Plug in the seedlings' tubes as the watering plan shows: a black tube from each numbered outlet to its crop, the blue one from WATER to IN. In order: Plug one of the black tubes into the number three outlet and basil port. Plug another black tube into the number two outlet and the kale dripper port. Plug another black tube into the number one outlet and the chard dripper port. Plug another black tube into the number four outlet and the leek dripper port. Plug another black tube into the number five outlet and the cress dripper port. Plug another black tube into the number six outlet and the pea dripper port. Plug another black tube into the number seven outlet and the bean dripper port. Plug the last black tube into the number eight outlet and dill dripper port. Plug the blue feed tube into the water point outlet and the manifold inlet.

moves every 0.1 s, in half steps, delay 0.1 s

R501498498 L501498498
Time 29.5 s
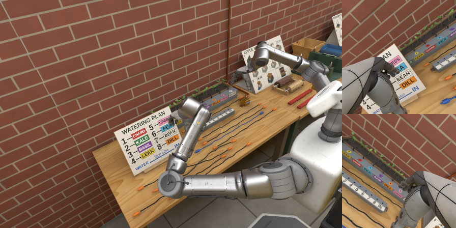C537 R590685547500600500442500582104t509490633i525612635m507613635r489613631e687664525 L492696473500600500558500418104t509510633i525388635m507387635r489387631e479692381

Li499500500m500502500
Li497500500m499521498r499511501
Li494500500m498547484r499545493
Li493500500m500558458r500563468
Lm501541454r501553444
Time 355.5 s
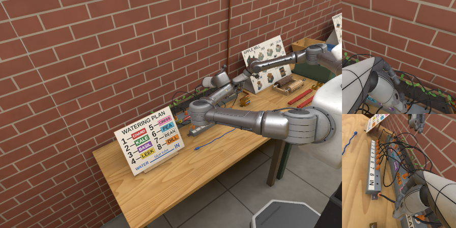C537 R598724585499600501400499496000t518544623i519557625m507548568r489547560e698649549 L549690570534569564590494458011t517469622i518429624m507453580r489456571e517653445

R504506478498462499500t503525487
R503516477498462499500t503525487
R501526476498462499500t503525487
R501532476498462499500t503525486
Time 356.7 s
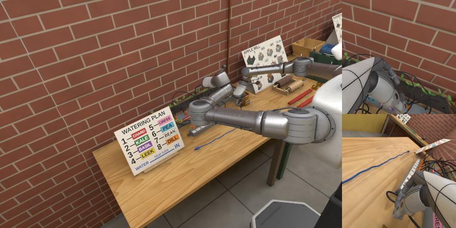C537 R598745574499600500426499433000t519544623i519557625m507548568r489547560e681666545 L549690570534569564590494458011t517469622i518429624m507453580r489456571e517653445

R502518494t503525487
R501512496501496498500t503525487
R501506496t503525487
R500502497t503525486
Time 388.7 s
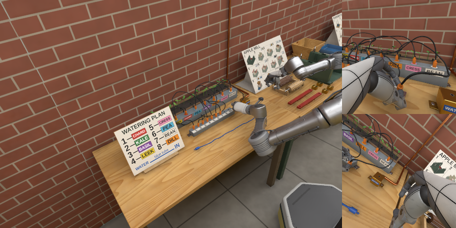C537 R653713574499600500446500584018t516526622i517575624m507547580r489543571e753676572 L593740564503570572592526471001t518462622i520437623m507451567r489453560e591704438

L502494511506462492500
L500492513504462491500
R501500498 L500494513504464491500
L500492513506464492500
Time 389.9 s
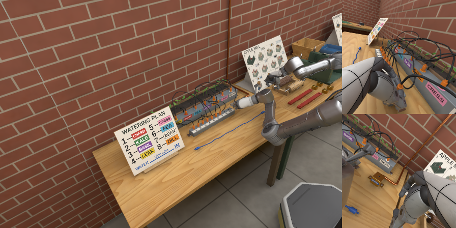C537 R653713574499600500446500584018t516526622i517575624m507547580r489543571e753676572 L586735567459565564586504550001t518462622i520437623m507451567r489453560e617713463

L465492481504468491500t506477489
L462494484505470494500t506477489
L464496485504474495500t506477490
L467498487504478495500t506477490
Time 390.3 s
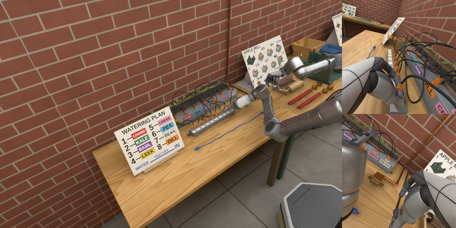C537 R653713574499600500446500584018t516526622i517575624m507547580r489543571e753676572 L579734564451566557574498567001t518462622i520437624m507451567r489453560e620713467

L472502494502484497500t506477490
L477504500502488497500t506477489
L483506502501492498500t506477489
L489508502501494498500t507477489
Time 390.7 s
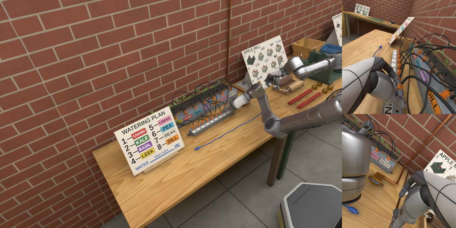C537 R653713574499600500446500584018t516526622i517575624m507547580r489543571e753676572 L572735563445566551564494576001t518462622i520437624m507451567r489453560e621710471

L493506500t507477490i503520489
L497504500500500500500t507477490
Lt507477490
Lt507477489
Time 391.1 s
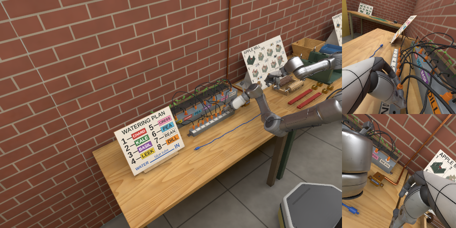C537 R653713574499600500446500584018t516526622i517575624m507547580r489543571e753676572 L570737563445566550563494577001t518462622i519437624m507451567r489453560e621710472

Lt507477489
L500498497t507477489
Lt507477489
Lt507477489
L500498497t507477489
L498498496t507477489
Lt507477489
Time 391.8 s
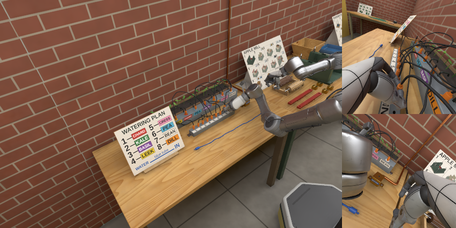C537 R653713574499600500446500584018t516526622i517575624m507547580r489543571e753676572 L570737563445566550563494577001t518462622i519437624m507451567r489453560e621710472

Lt507477489
Lt507477489
Lt507477489
Lt507477489
Lt507477489
Lt507477489
Lt507477489
Lt507477489
Lt507477489
Lt507477489
Lt507477489
Lt507477489
Lt507477489
Lt507477489
Lt507477489
Lt507477489
Lt507477489
L500500497t507477489
L500502497t507477489
L501504496499502502500t507477489
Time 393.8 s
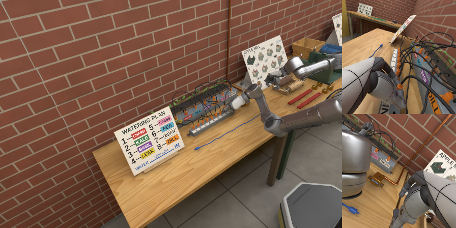C537 R653713574499600500446500584018t516526622i517575624m507547580r489543571e753676572 L570737563445566550563494577001t518462622i519437624m507451567r489453560e621710472

L501506496498504503500t507477489
L499508494t507477489
L498510496t507477489
L500508497t507477489
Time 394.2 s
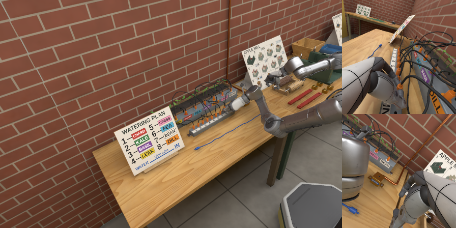C537 R653713574499600500446500584018t516526622i517575624m507547580r489543571e753676572 L570739563445566551565496576001t518462622i519437624m507451567r489453560e621710471

L501506498t507477489
L502506497t507477489
Lt507477489
L501502498t507477489
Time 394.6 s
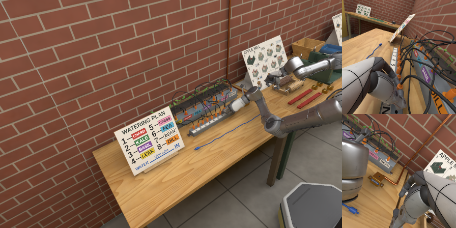C537 R653713574499600500446500584018t516526622i517575624m507547580r489543571e753676572 L570741563445566551565496576001t518462622i519437624m507451567r489453560e622711471

Lt507477489
Lt507477489
Lt507477489
Lt507477489
L501504498t507477489
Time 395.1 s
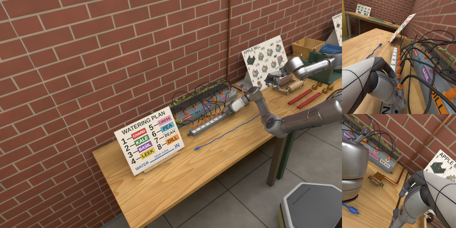C537 R653713574499600500446500584018t516526622i517575624m507547580r489543571e753676572 L570741563445566551565496576001t518462622i519437624m507451567r489453560e622711471

L501508498t507477489
L502512497t507477489
L502516497500500500500t507477489
L500516497t507477489
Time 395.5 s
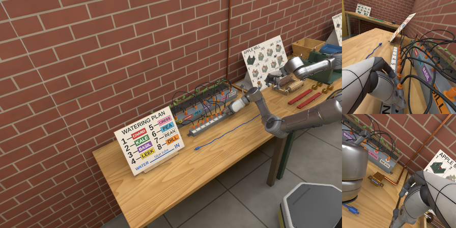C537 R653713574499600500446500584018t516526622i517575624m507547580r489543571e753676572 L570742563444566551565496576001t518462622i519437624m507451567r489453560e622711471

L500518497t507477489
L500522497t507477489
L500524497t507477490
L501518498t507477490
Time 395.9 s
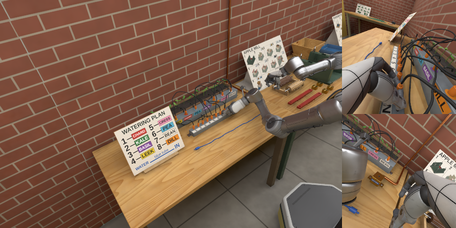C537 R653713574499600500446500584018t516526622i517575624m507547580r489543571e753676572 L570744563444565551565496576001t518462621i519437623m507451567r489453560e623711471

Lt502478491i504522487
Lt502478491
Lt502478491
Lt502478491
Lt502478491
Lt502478491
L500508497t502478491
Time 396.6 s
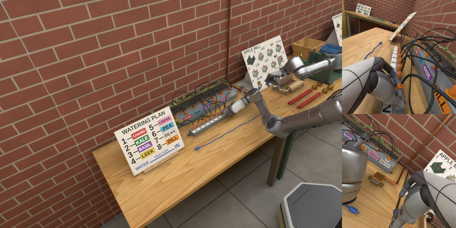C537 R653713574499600500446500584018t516526622i517575624m507547580r489543571e753676572 L570744563444565551565496576001t518462621i520437623m507451567r489453560e623711471

L500498497t502481493i502519490e493494502
L500496497t501492497i501508496
L501496498t500500499i499500500
Lt500501499i500499500
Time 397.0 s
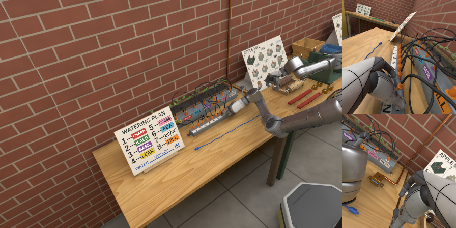C537 R653713574499600500446500584018t516526622i517575624m507547580r489543571e753676572 L570744563445566551565496576002t518462622i521437623m507451567r489453560e622711471

Lt500501500
Li500499500
Lt500502500i500498500
Lt499505500i499495500m500501503r500501502
Lt499505500i498494499m500502507r500502506
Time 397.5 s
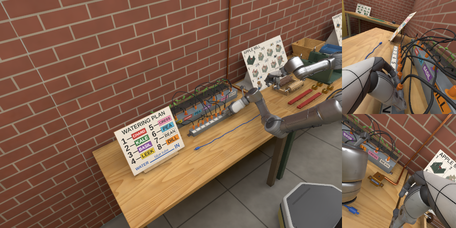C537 R653713574499600500446500584018t516526622i517575624m507547580r489543571e753676572 L570743563445566551565496576007t517466621i520433624m507452568r489453561e622711471

Li498497500m500502508r500503507
Rt500501500i500499500 Lm500501508r500502507
Rt501505500i501495500 L502496494t500500501m500500506r500501505
R498500499501500498500t501505499i501495499r500500499 L507492490m500499504
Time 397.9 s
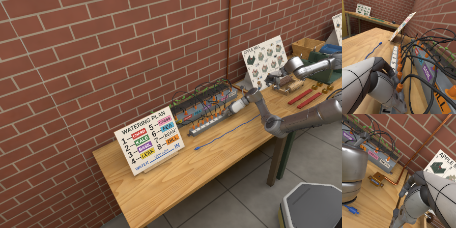C537 R653713574499600500446500584016t516528622i517574624m507547580r489543571e753676572 L570743562445566551565496576011t517469622i518429624m507454578r489456569e622711471

Rt500501500i500499500r500501500 L514488485r500500502
R497502498502500497500t500501500i500499500r500501500 L519484482
R496504499504500495500t500507499i501493498m500500498r500500499 L525478474
R493504500504500495500t500501500i500499500m499500500r500499500 L530478467499502502500
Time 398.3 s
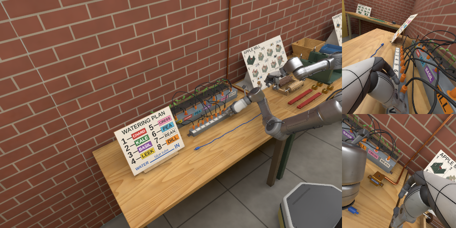C537 R652714574501600501446500584012t516530622i518571623m507547580r489544571e752676572 L573741560445566551565496576011t517469622i518429624m507453580r489457571e622712468

R493504500504500495500m500500501 L530488460494504501500
R493506500505500494500r500500501 L528504453490508503500
R491508498505500494500 L519528449485512503500
R490508500506500492500 L511548446479516504500e507532445
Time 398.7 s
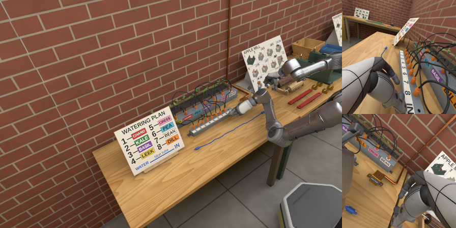C537 R651716574506600504446500584011t516531622i518570623m507547580r489543571e748675572 L580741549447569549569502572011t517469622i518429624m507453580r489457571e622719458

R487510500506500492500 L501554443475520503500e513534440
R487512500506500489500 L490546440472524504500e504528435
R486514499506500489500 L475522441472524504500e477512435
R484518498507500490500 L464498442472524504500e454498438
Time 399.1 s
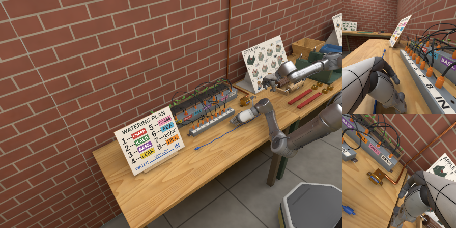C537 R648718575513599508446500584011t516531622i518570623m507547580r489543572e743675571 L579751538452576544579515560011t517469622i518429624m507453580r489456571e623724447

R482520497508500489500 L452472444471524505500e442484441
R482520497508500489500 L446454446471524505500e434474442
R482522497507500490500 L440444447472524504500e430468444
R482524497507500490500 L440440447472524504500e430462444
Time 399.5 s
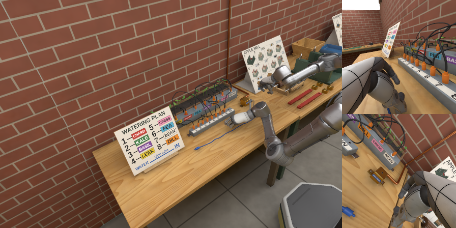C537 R644724575522597514447500585011t516531622i518570623m507547580r489543572e734676569 L566743525457584534588530537011t517469622i518429624m507453580r489456571e607720430

R482524494508500489500 L440438447472524504500e431454445
R483524492508500489500 L440438447471524505500e434448445
R484524491506500489500 L440440447471524505500e437444444
R486522489506500489500 L442438448472524504500e438438443
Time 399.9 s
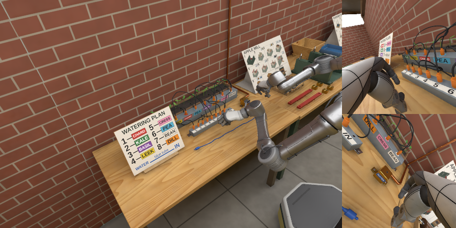C537 R640729574530594519447500585011t516531622i518570623m507547580r489543572e726676565 L553731513459588523591539513011t517469622i518429624m507453580r489456571e593709417

R487520488507500490500 L443438446472524504500e441434442
R488518486507500490500 L443440446471524505500e446428442
R491516483507500490500 L445446450471524505500e454426445
R492512481507500490500 L448452456472524504500e460426450
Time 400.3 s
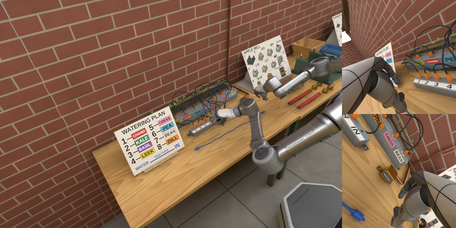C537 R637733571537590523447500585011t516531622i518570623m507547580r489543572e718678562 L540719501459591511590542487011t517469622i518429624m507453580r489456571e582694404

R495510481507500490500 L453466462472524504500e468434456
R497508480507500488500 L460482470472524504500e475442463
R497506478507500488500 L467500477472524504500
R500504477507500490500 L472514484472526504500
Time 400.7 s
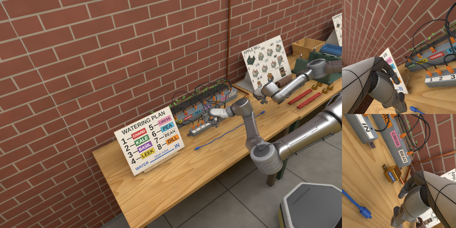C537 R636735568544585527447500585011t516531622i518570623m507547580r489543572e713678559 L531715494458591500585539465011t517469622i518429624m507453580r489456571e577683397

R503502477507500490500 L474522488472526504500
R503500477506500489500 L476526489474524505500
R504500478504500491500 L477526490474524505500
R505500481506500492500 L478526489471524505500
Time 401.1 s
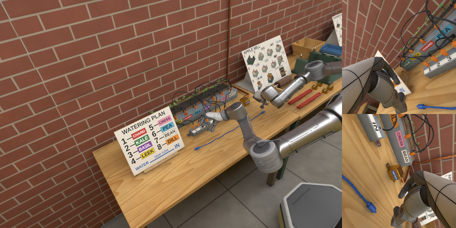C537 R636736563550581531447500585011t516531622i518570623m507547580r489543572e708679555 L525720492454588489575532443011t517469622i518429624m507453580r489456571e574676394

R505500484505500494500 L478526489472524504500
R504500485505500494500 L477526490472526504500
R504502485502500494500 L477526490474526505500
R504502485502500494500 L477528487474524505500
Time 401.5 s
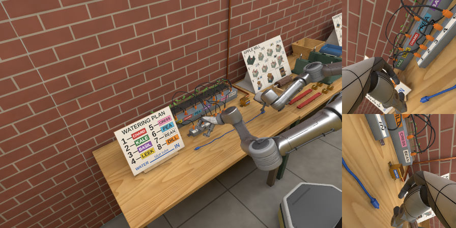C537 R637736560554577534447500585011t516531622i518570623m507547580r489543572e706680552 L519726489448583479562519424011t517469622i518429624m507453580r489456571e573672394

R504502491 L478528489475522503500
R505502494502500497500e489496494 L482528491475522503500
R504502495 L485528493480518503500
R502502497 L489526494486514502500
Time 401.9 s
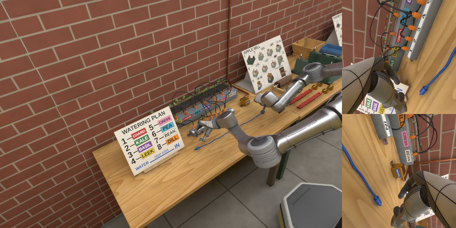C537 R637737558557574535447500585011t516531622i518570623m507547580r489543572e704680551 L514734487441576472547504412011t517469622i518429624m507453580r489456571e572670395

R502502497 L495520496492508501500
R504502498 L500514497496504502500e498502509
L501506498e498500509
R503500500 L501500498500500500500e500504507
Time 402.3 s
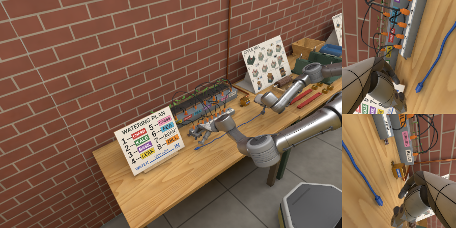C537 R637738558557574535447500585011t516531622i518570623m507547580r489543572e704680551 L512738486439574471543500410011t517469622i518429624m507453580r489456571e571670396

hold
hold
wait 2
L506496499
hold
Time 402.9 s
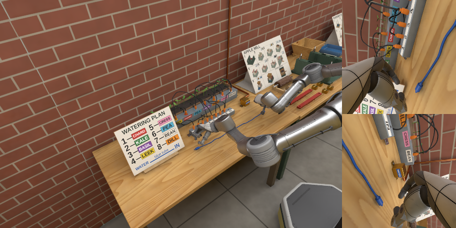C537 R637738558557574535447500585011t516531622i518570623m507547580r489543572e704680550 L512738486440574471543500410011t517469622i518429624m507453580r489456571e571670396

L504496501
hold
hold
R503504500502500501500 L503504500
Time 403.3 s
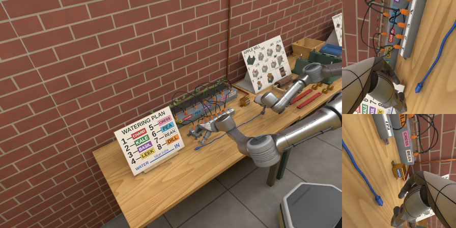C537 R637738558557574535447500585011t516531622i518570623m507547580r489543572e704680550 L513738486440574471543500410011t517469622i518429624m507453580r489456571e571670396

R503514500 L501514498502500501500
R503528500503500502500 L502526497503500502500
R503536500506500502500 L502536497503500502500
R503540500 L501540498503500502500
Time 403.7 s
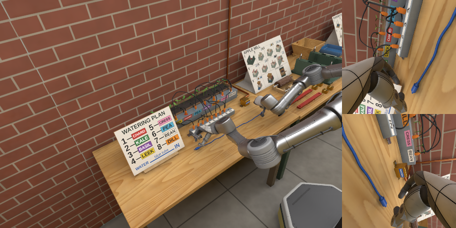C537 R637743558556574537447498585011t516531622i518570623m507547580r489543572e703683548 L513743486439574472543502410011t517469622i518429624m507453580r489456571e573674396

R504540498503500502500 L501538498504500501500
R504532498 L504532498
R503524500 L503524500502500501500
R503518500 L503516500
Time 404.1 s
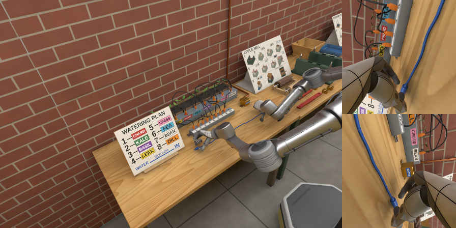C537 R637751558556574538447496585011t516531622i518570623m507547580r489543572e703687545 L512751486439574474543504410011t517469622i518429624m507453580r489456571e575680397

R503512500 L503510500
R503506500 L503506500
R503502500 L503502500
L503500500
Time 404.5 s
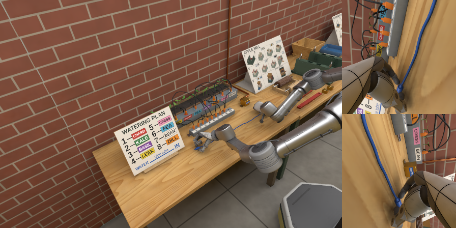C537 R637753558556574538447496585011t516531622i518570623m507547580r489543572e703688545 L512753486439574474543504410011t517469622i518429624m507453580r489456571e576681398

hold
Lt500501500
Rt500503500i500497500 Lt501496500i500503500
Rt501504500i501495500 Lt501495500i500505500
Li500505500
Ri501495500 Lt501495500i501505500
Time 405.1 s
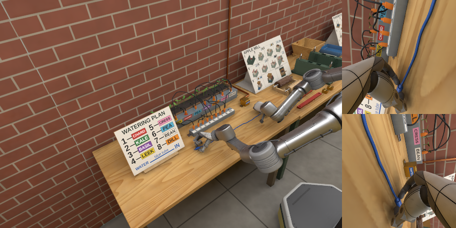C537 R637753558555574538447496585010t517532622i518568624m507547580r489543572e703688545 L513753486439574474543504410008t517467622i518432624m507453580r489456571e576682398

Rt500504500i500495500 Lt501495500i501505500
Lt501495500i501505500
Rt501504501i501495500 Lt500496499i500504498
Rt500499501i501494500 Lt501488495i502512493m500500498r500500498
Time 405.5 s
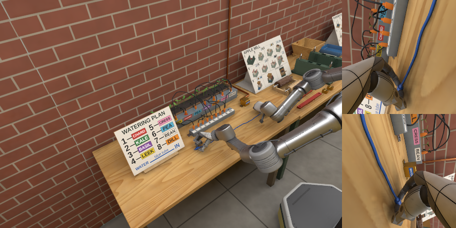C537 R637753558555574538447496585004t517536622i518565624m507547580r489543572e703688545 L513753486439574474543504410003t517463623i519436625m507453580r489456571e576682398

Rt500503499i501495498m500500499r500500499 Lt502480491i504520488m500500496r500500497
Rt501512495i503486492m500500497r500500497 Lt502477490i504521488r500500497
Rt502521491i504480487m500500496 Lt502477490m500500497r500500497
Rt502522491i504479488r500500497 Lt502477490m500500497r500500497
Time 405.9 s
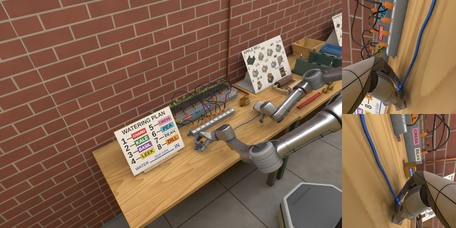C537 R637753558555574538447496585001t518537622i519563623m507547578r489544570e703688545 L512753486439574474543504410001t518462622i520437623m507453576r489456568e576682398

Rt502522491m500500497r500500497 Lt502478490m500500497r500500497
Rt502521491m500500497r500500497 Lt502478490m500500497r500499497
Rt502521490m500500497r500500497 Lt502478490m500500497r500499497
Rt502521490m500500497r500501497 Lt502478490m500500497r500499497
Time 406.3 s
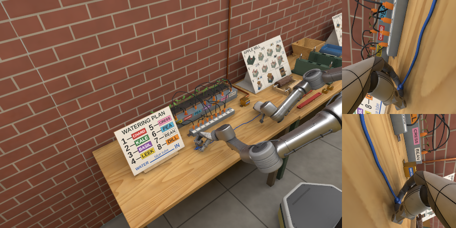C537 R637753558555574538447496585001t518538622i520563623m507547574r489544566e703688545 L512753486438574474543504410001t518462622i520437623m507453572r489456564e576682398

Rt502521490m500500497r500501497 Lt503478490m500500497r500499497
R502500497t502522491m500500497r500501497e496494499 L503498500t503478490m500499497
R502496497t502522491m500500497 L503496500t503478490r500499499
R501492498499500502500t503521490m500501497r500501498 L506492499t503478490r500499499
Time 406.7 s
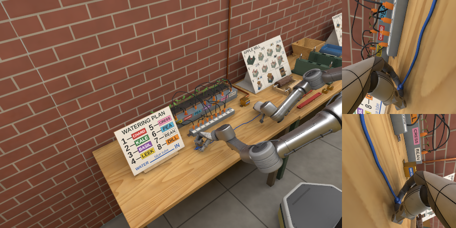C537 R637753558555574538447496585001t518538622i520563623m507547571r489545562e703687545 L512753486439574474543504410001t518462622i520437623m507452568r489455561e576682398

R500484500t502519492i503481490 L506486499t502483493i502516492m500499499
R500478500496500505500t502514494i502486493m500501498r500501498 L507482500502498501500t501488496i500511495r500499499
R499476502492500507500t501509497i501491496r500501499 L510480503504496501500t501490497i499509496
R498476506490500510500m500501499 L514480505506496499500
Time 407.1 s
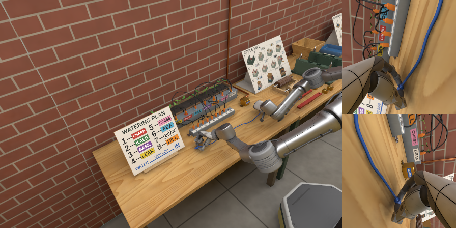C537 R637750558554576537447496585001t518538622i519563623m507548568r489546560e704686546 L513751486439574474544504410001t518462622i523437624m507451567r489454560e575681397

R497474508489502512500 L517478508508494499500t502490496e498496503
R498472509486502515500t501510496 L521476509511492498500
R497470510481502518500 L521476509511490498500
R498472513479502521500 L526476509512488497500
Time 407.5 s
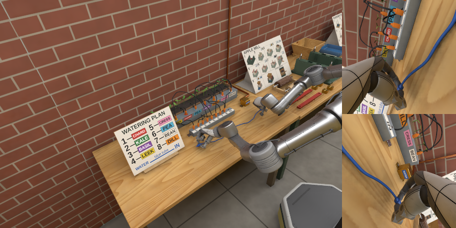C537 R635745559546584528448500585002t518538622i519563623m507549567r489546560e709684553 L517746488441577476549510413002t518462622i519437624m507451567r489453560e575680396

R495474516475502523500e537490531 L530474513514486498500
R497476518473502525500e540492530 L532474514517484498500
R497476520475502526500t502511496i502490496m500500501e544496528 L533476515520484497500t502488496i502510495
R497476520474502528500 L536478515522482497500t502486495i502513494r500500501
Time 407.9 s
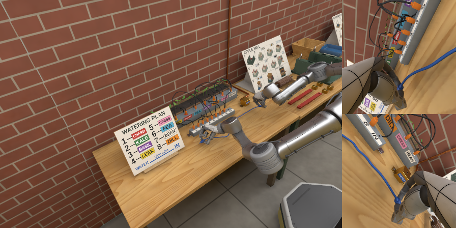C537 R633740562531595511449507586002t518538622i519563624m507549567r489546560e719682559 L523741491445581479558519421002t518462622i519437624m507451567r489453560e577683396

R497476518472502527500 L539480515522480497500t502488496i502510495
R497478518472504527500i501490495 L539480517522480497500t502486494i502512493
R497480520472504527500 L539480517522482497500t503484493i503515492
R497480520472502527500t502510497i501491496 L539482517522482497500t503482492i503517491e513528515
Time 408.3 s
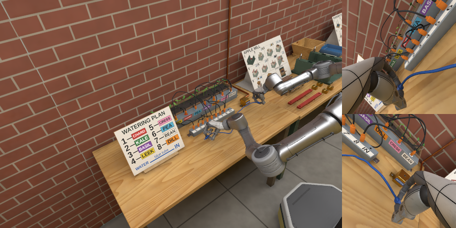C537 R631736565514599493449513585002t518538622i519563624m507549568r489546560e726683562 L530738494449585485568529432002t518462622i520437623m507451567r489453560e579687397

R495478524474502528500t502512495i502489494 L538480516522480497500t503480491i503519490
R494476528474504528500t502511496i502490495 L538480516522480497500t503477490i503520488
R490476533474504528500t502513495i502488494 L538482516522480497500t503477490
R488476539472502527500t502515494i502486493e525500507 L539482517522480497500t503477490
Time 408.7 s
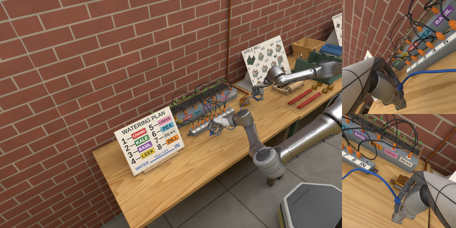C537 R628731570492595471447520582002t518538622i519563623m507549568r489546560e737686565 L539734499454589495578538451002t518462622i519437623m507451567r489453560e583696400

R484474543472502527500t503518492i503484491e520496507 L539482517522480497500t503478490
R483476545473504529500t503520491i504482490e513500502 L539480517522480497500t503478490i503521488
R483482545474504528500t503522490i504480489 L539482515522482497500t503478490
R483490545475502526500t503522490 L539482515522482497500t503478490
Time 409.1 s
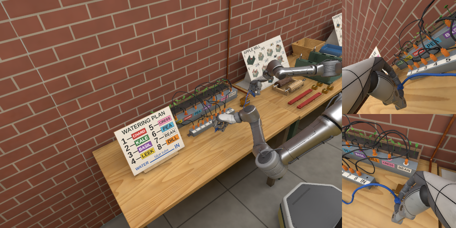C537 R623725579473584453444526578002t518538622i519563623m507549568r489546560e740685566 L547730503457590504585543470002t518462622i520437624m507451567r489453560e589703405

R484498541479502527500t503522490 L539482517522480497500t503478490
R483504535485502526500t503522490 L538482516521480496500e522528537
R487510528492502524500t503522490 L536484515520482497500e519524535
R490514520497502523500t503522490 L532484514520484497500
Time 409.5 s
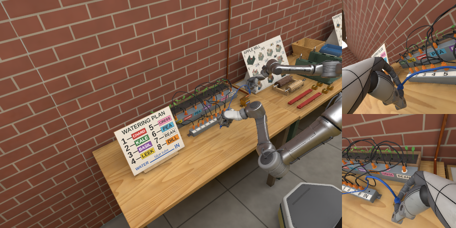C537 R619725587458570442439526575001t518538622i519563624m507549568r489546560e739688564 L555727507458590513590543489001t518462622i520437624m507451567r489453560e594710411

R493520512501500521500t503522490 L530484513517486498500
R495522506504500518500t503522490 L527486511514488498500t503480491i502519489
R498524499508500516500 L523490510512490497500t503486494i502514493r500500499
R500520497510500513500t503519491i503481490 L520490507511492498500t502489496i500510495
